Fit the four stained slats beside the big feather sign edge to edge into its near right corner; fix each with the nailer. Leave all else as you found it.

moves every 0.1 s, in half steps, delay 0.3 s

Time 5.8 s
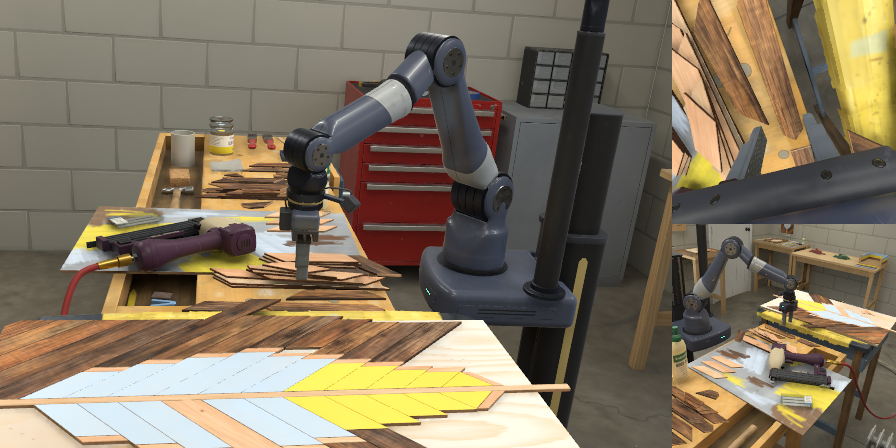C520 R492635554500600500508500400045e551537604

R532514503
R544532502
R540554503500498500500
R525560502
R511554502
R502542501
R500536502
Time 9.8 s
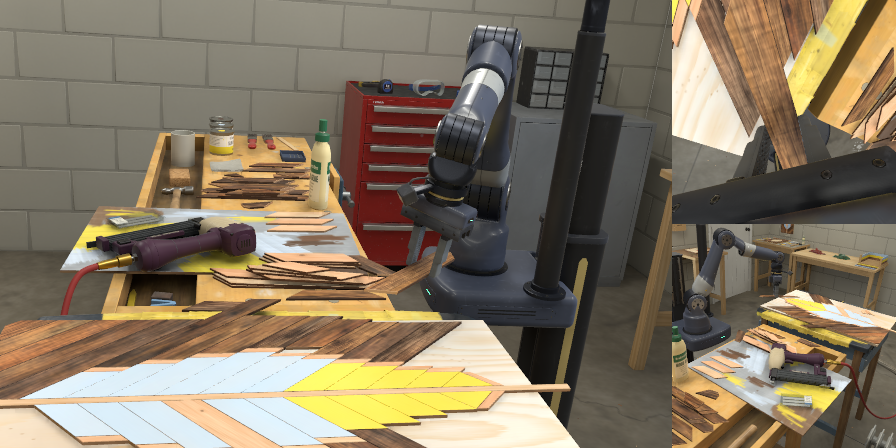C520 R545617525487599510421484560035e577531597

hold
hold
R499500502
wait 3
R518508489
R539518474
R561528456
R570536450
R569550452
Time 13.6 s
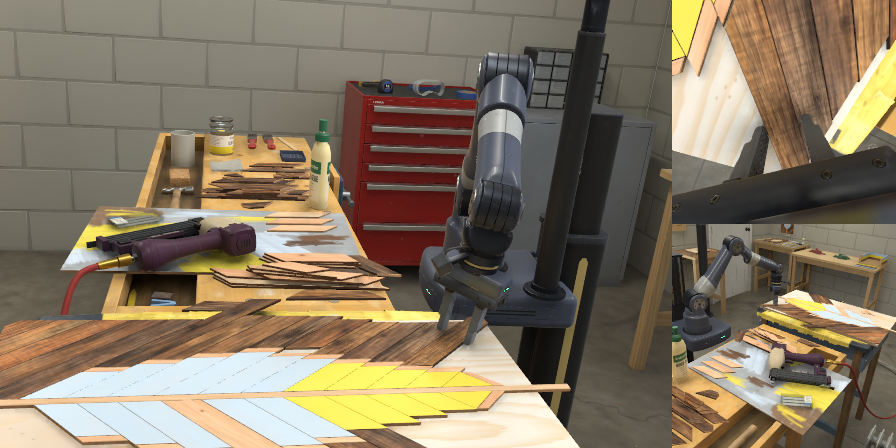C520 R559639510488599509421485559040e580541580

R450462555499436496500
R435472571499416494500
R427482582498408492500
R425492582501408494500
R426498584503406495500
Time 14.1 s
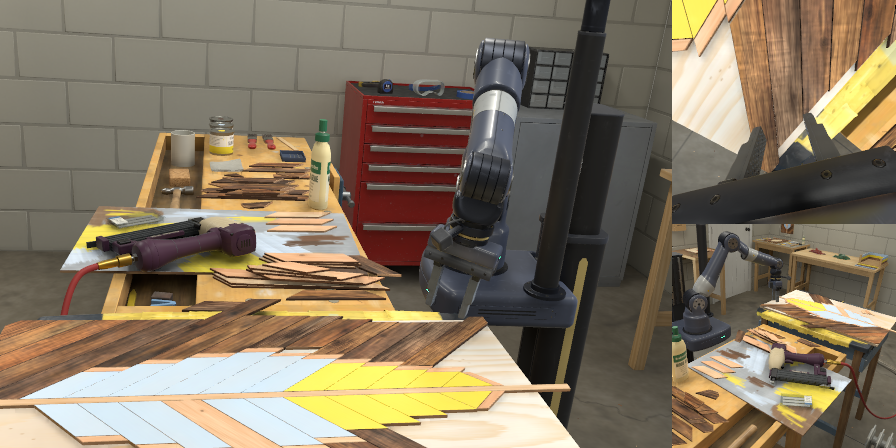C520 R553629517487599505407486534046e579535589

R424500586503404495500
R425500588505406495500
R423500589505406495500
R425506588505406497500
R426514584506406499500
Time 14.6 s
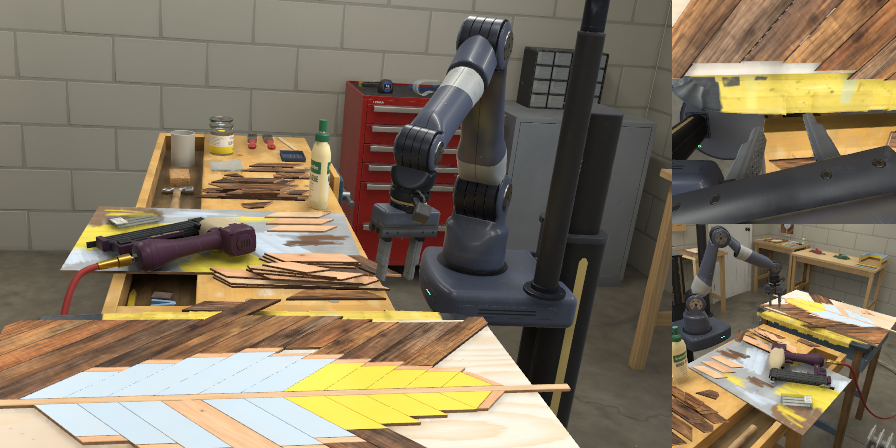C520 R532626539493600496414492450046e573527607

R431524579506410499500
R439528570506420499500
R457524552504440499500
R474518535502460501500
R488510517502480501500
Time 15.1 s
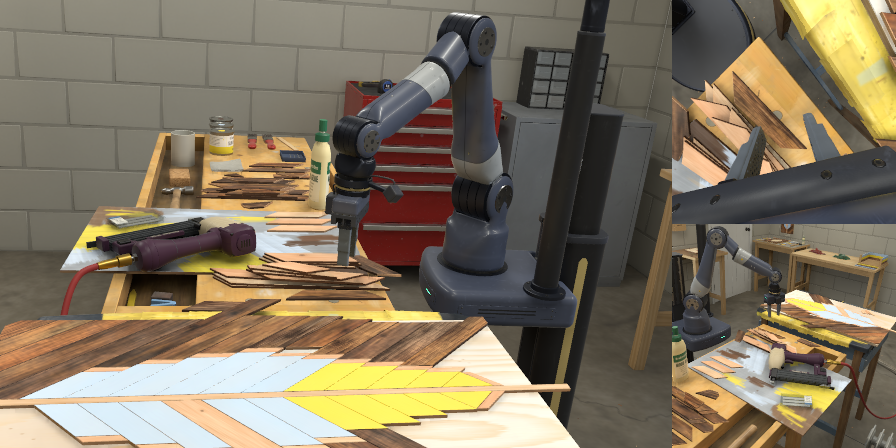C520 R511630562500600497483497402046e565527614

R498502507
hold
R500498502
R496500499
R480506493
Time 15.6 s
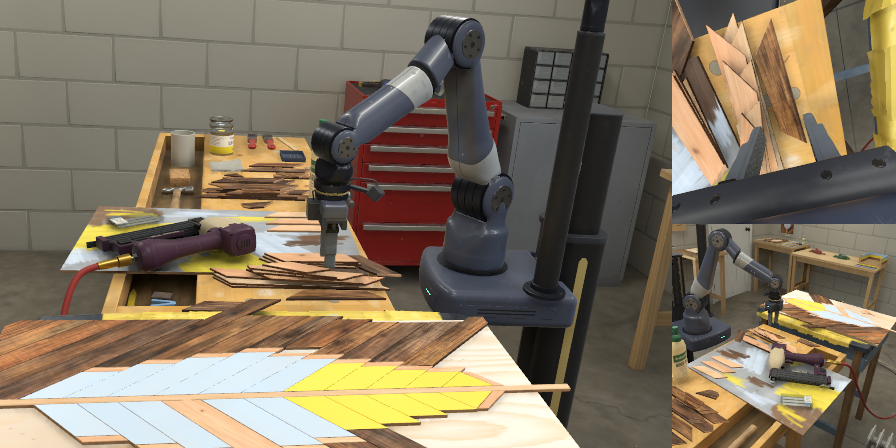C520 R504634570500600500515500401046e561529614

R458516488
R438528480
R428540476
R451550483
R480554495
R496548499
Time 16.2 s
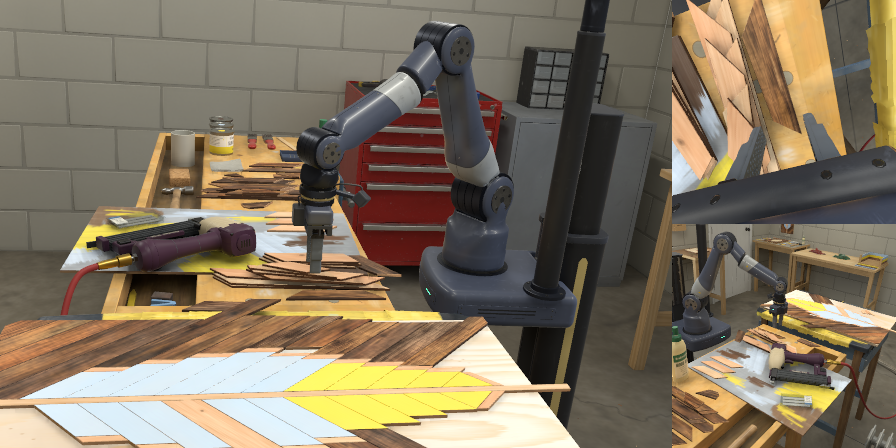C520 R498636568500600500515500401046e554533610

R500542500
R504524491
R508506482
R507498478
R508498482500498500500
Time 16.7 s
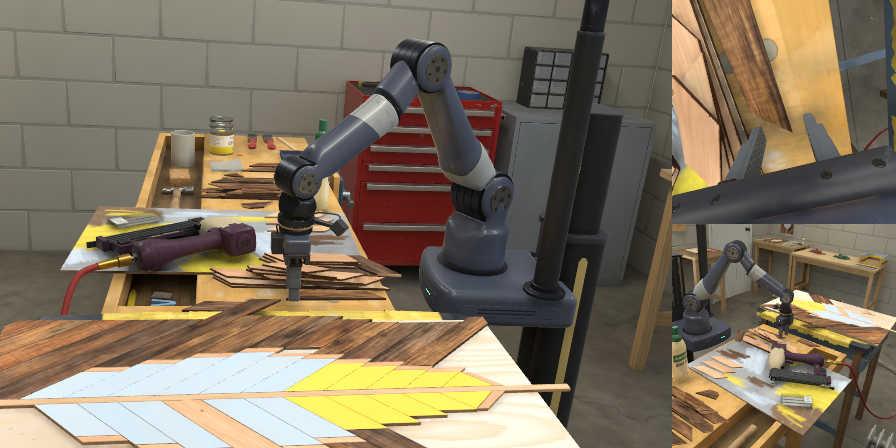C520 R489650565500600500515500401046e544541604

R506498501498496500500
R505498519498492500500
R505498528500490500500
R507498527500492500500
R519500520500496500500
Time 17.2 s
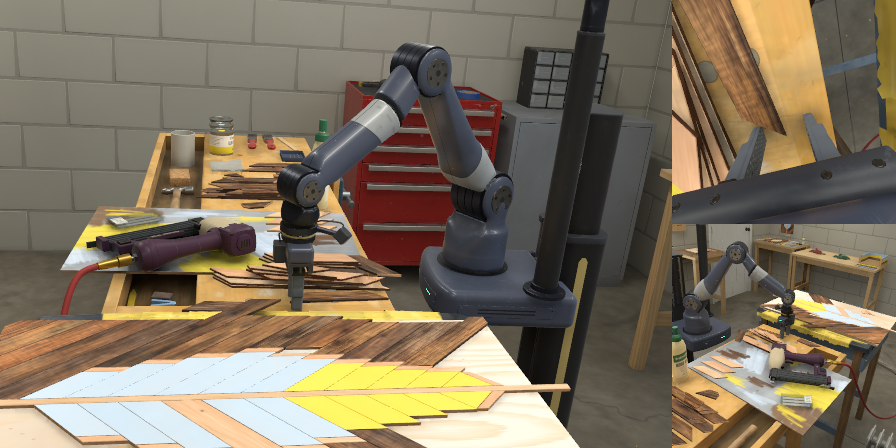C520 R490652560500600500516500401046e544541602

R530502513
R535502510
R535502508
R522502505
R509500504
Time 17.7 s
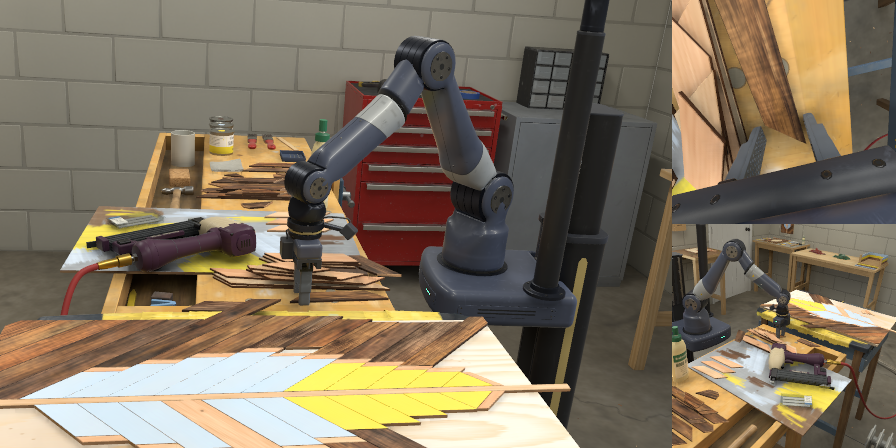C520 R493653566500600500522500402046e547539605

hold
hold
R503500503500498500484
hold
hold
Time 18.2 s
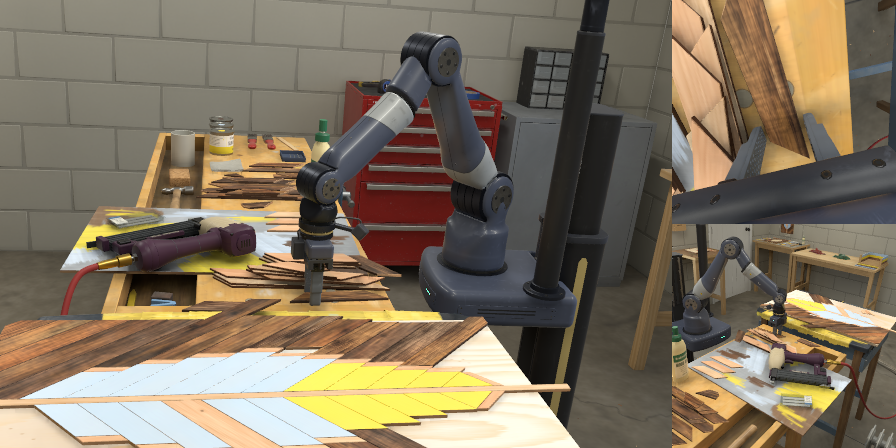C520 R498653567500600500522500402046e549537606

hold
R500498502
R500482502500500500492
R502460500500504500500
R513436493500518500500
R527422485498536500500
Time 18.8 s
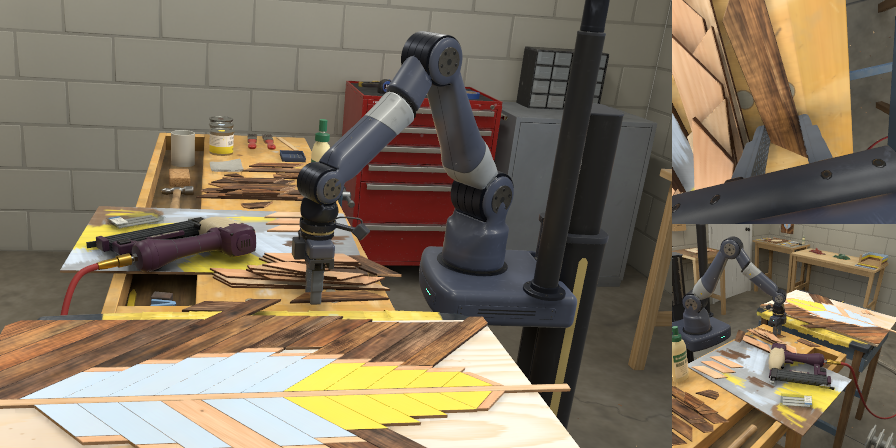C520 R499653567500600500523500403037e549537606

R548416470496560501500
R568420457494582501500
R583440445494592501500
R594462436494594501500
R602482430494592501500
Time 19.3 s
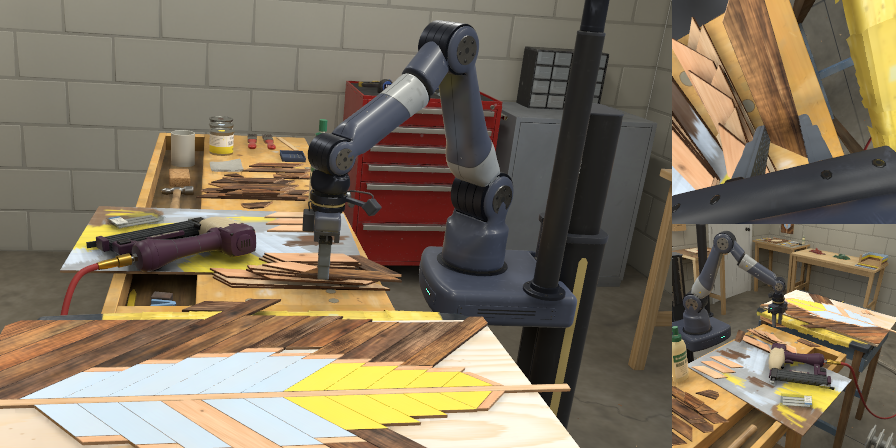C520 R504636563499600498495498400037e559530610

R608492428495590503500
R608498428497590505500
R612498426497592505500
R610500426497590505500
R610502428497590505500
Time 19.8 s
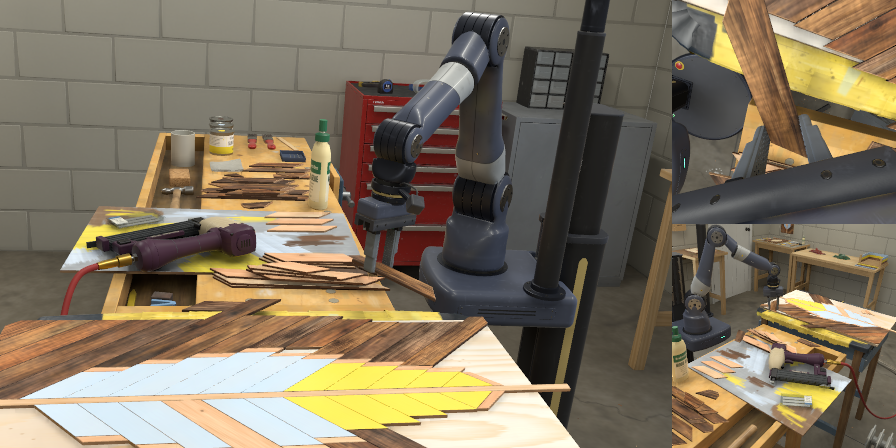C520 R530626544493600496421492439037e574526610

R608506428497590505500
R607512431499588506500
R591526441499576504500
R570538456499558502500
R539546476500534500500
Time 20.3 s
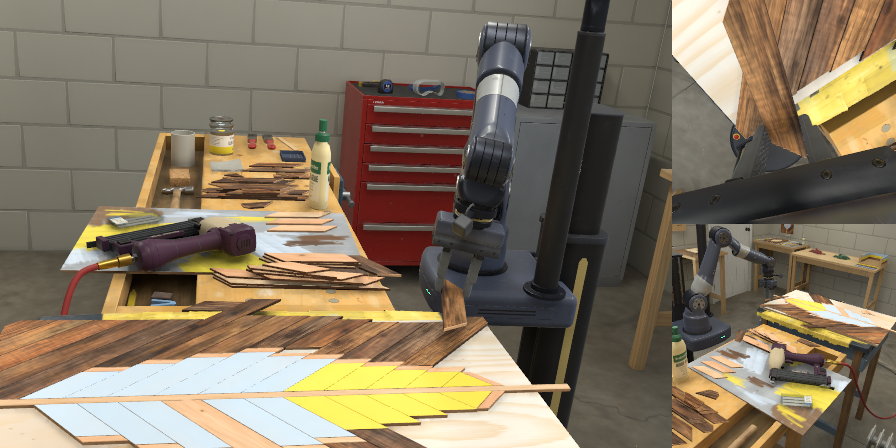C520 R561627524487599503403487519037e583530597

R512544491500514500500
R500526500
R499508502
hold
hold
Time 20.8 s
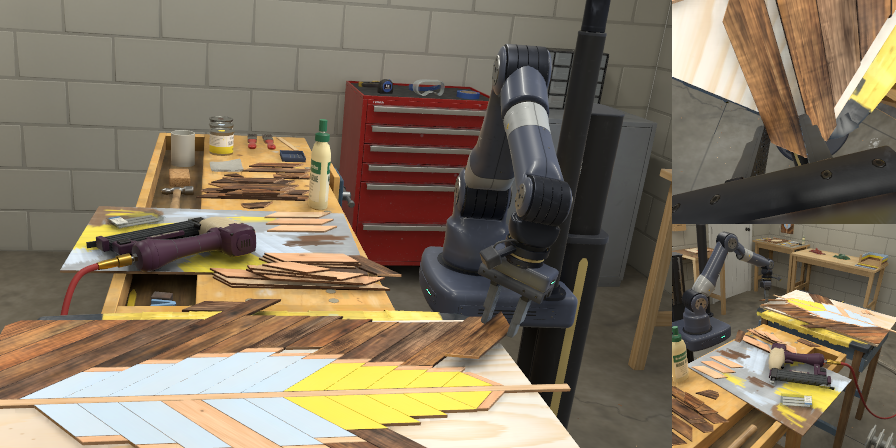C520 R577637513488599510421484559037e588538583

R491500498
R482502494
R479502491
R482502492
R489500497
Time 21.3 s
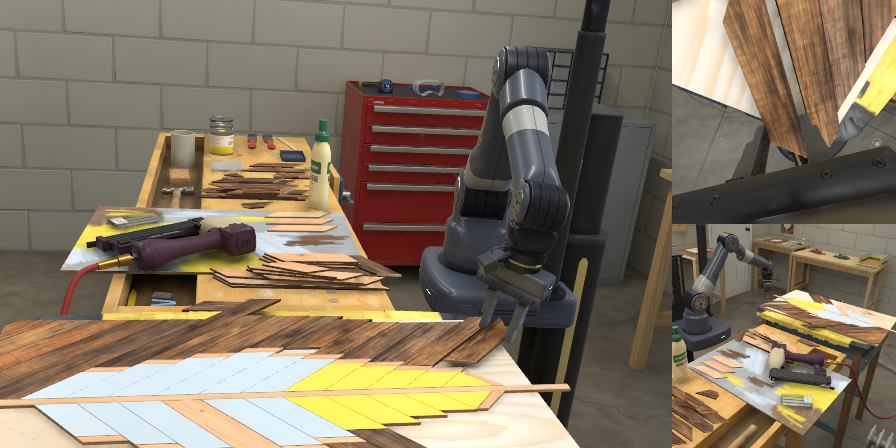C520 R576638513488599509421484560037e588538582

R496500501500500500510
R500498502500500500505
R498498500
R491498490
R483498480
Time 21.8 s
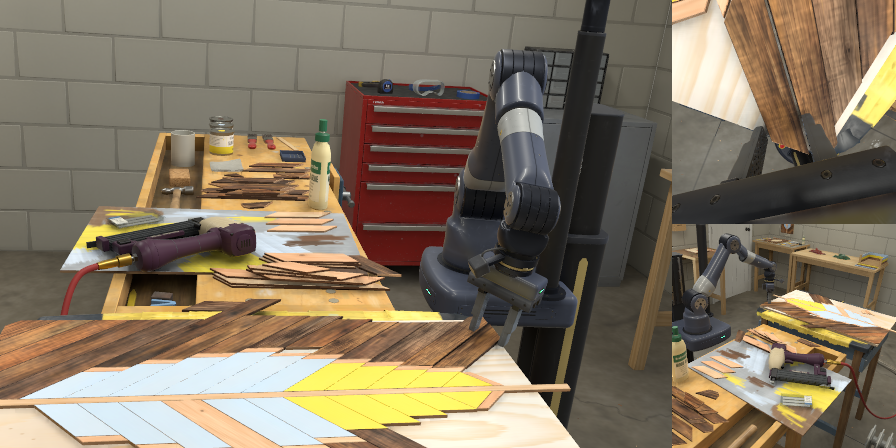C520 R573639511488599510421484560043e586540581

R479498472
R479498472
R479498472
R480500478
R483500488
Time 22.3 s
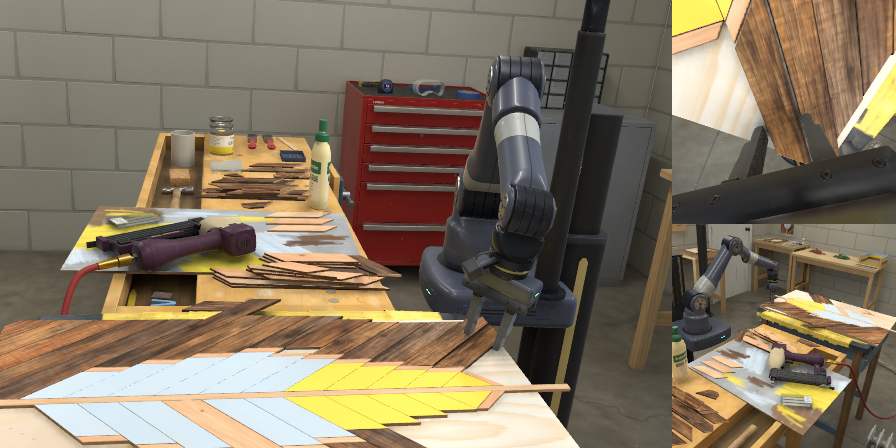C520 R569639506488599510421484560042e585542578

R485500497
hold
R497498503
hold
hold
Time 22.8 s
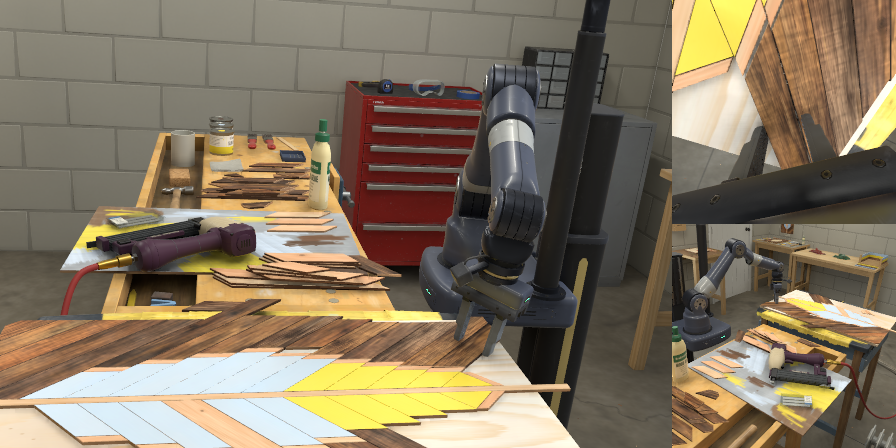C520 R565639502488599510421484560042e582546574

R502482500
R500464500500496500506
R480454511500484498500
R452454522498468499500
R422462535497450497500
R400472545499436496500
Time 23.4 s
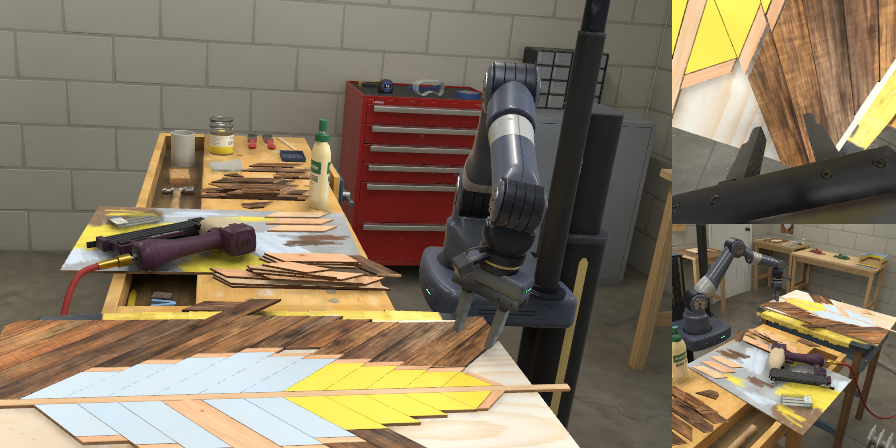C520 R564634502487599509419485557048e582545575

R387484550501432496500
R383494553501430496500
R387498550501430496500
R387498550501430496500
R387498552501432496500
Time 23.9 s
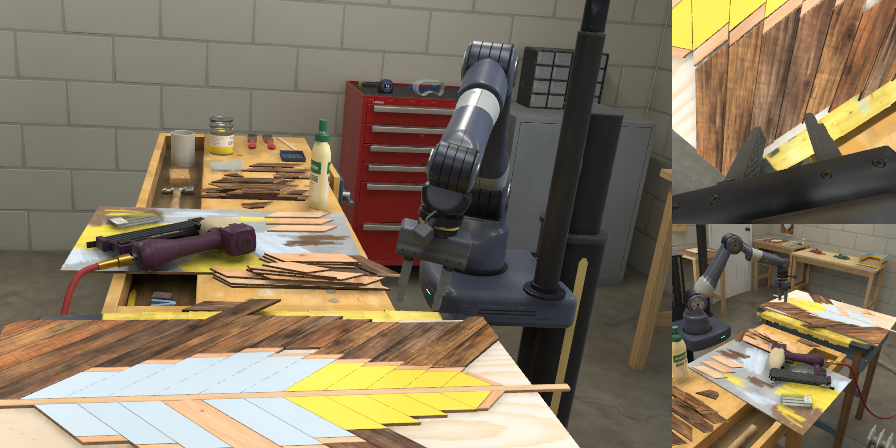C520 R539626513488599501401488509048e574538586

R385500553501430496500
R385500553503430497500
R385500553503430497500
R385498553503430497500
R386500555503430497500
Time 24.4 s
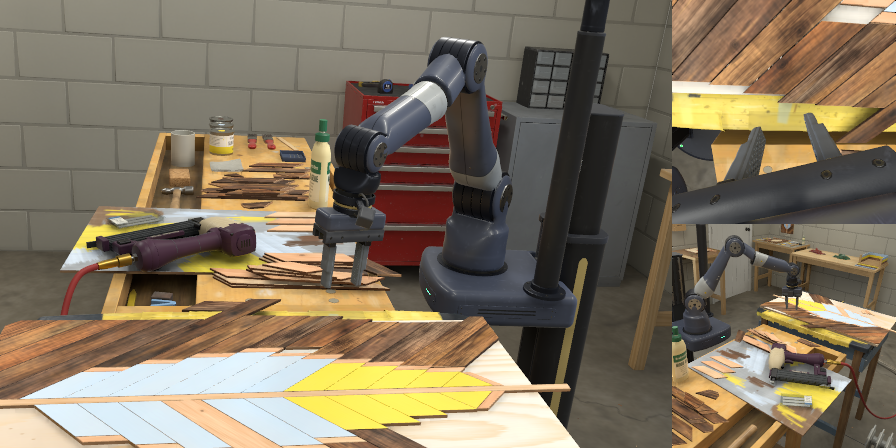C520 R507626527494600496416493446048e560538593

R388504554503430497500
R389510552504432499500
R395520550504434499500
R406528545504438499500
R432526533502454501500
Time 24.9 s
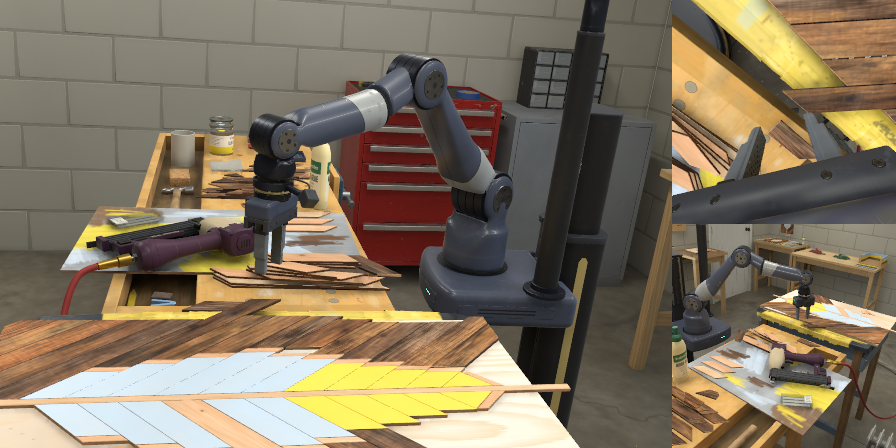C520 R478627540499600497460497408048e542547595

R456520523500470502500
R480508511500486502500
hold
hold
R502498501
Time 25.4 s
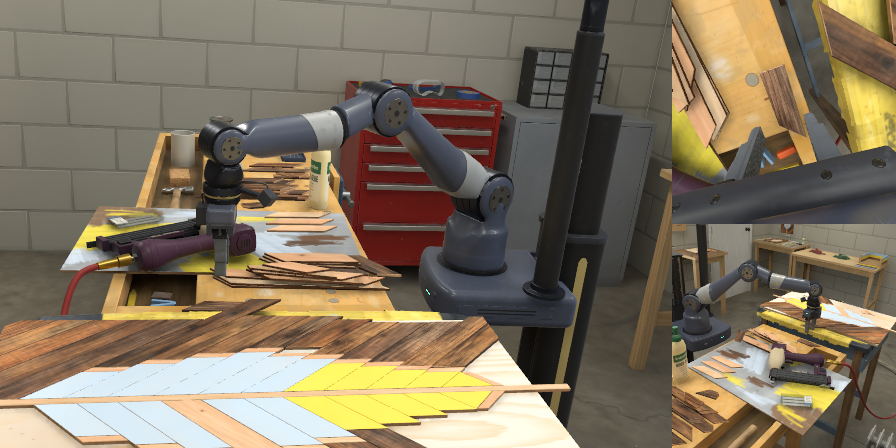C520 R456634550501600500508500400048e527561596

hold
hold
hold
R504498501
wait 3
R502526501
